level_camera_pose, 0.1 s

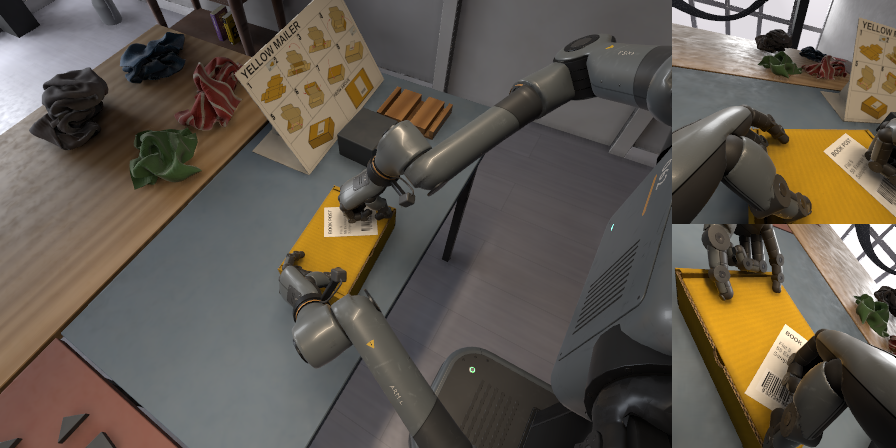R -7 729 484, 14 99 0, -99 14 2, 8, tips 17 14 108, 23 33 79, 6 44 75, -13 40 67. L -106 713 368, 34 67 66, 91 -5 -41, 46, tips 19 -5 124, 28 -90 125, 6 -43 73, -13 -41 65. Base. Camera 794, -8 83 55, 100 10 0
R498682371514599500401514502008t500500500i500500500m500500500r500500500 L474678342534567566591495459046t500500500i500500500m500500500r500500500 B500500500

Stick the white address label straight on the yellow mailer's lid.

R497683371513599500401513502005t500502500 L474680342534567566591494459046t497501500i500502501m500500499r500500499
